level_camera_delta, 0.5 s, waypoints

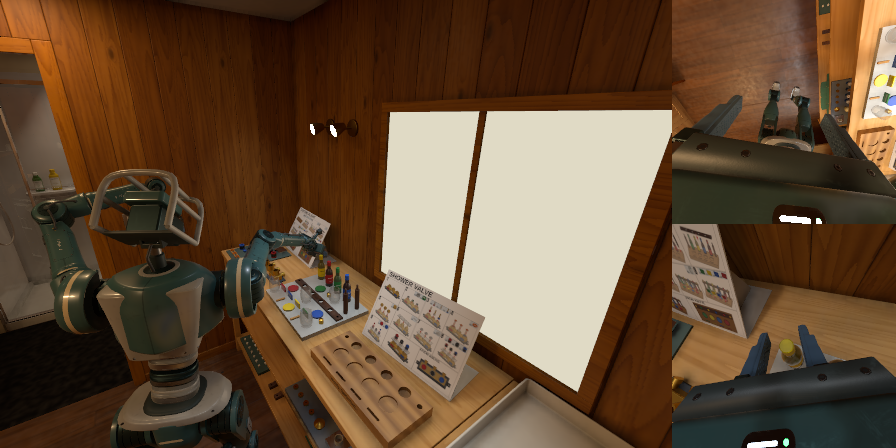R -81 719 1509, 36 64 68, 88 0 -47, 40. L -669 458 1101, 0 100 0, 99 0 16, 110. Base. Camera 893, 0 34 94, 100 0 0

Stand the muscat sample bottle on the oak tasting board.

R499527500500500500500 L500500500 B500500500
